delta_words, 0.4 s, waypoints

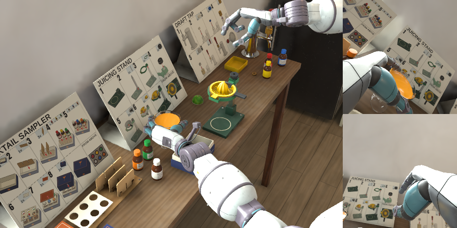R 227 821 1488, -63 77 -12, -66 -45 60, 25, tips 21 26 153, 22 90 155, 8 55 93. L -17 1059 1261, 9 29 95, 100 -1 -9, 103, tips 21 8 153, 34 -119 155, 9 -111 154. Base. Camera 1163, 0 63 78, 100 0 0

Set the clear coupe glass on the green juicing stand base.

R right 0 open 1t500500500i499500500m500500500 L right 0 close 8t500498500i500500499m500508500 B500500500
